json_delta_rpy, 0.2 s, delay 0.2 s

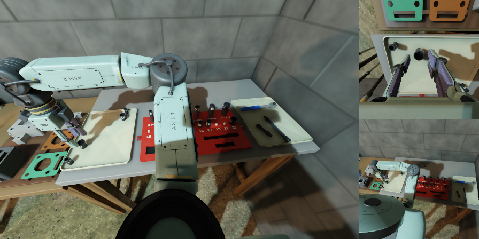R 572 327 64, 0 0 -100, 100 -2 0, 42. Base. Camera 235 -12 460, 68 -11 -73, -16 -99 0

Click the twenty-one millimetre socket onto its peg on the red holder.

{"arm": {"position": {"x": -0.2, "y": -0.5, "z": -10.8}}}
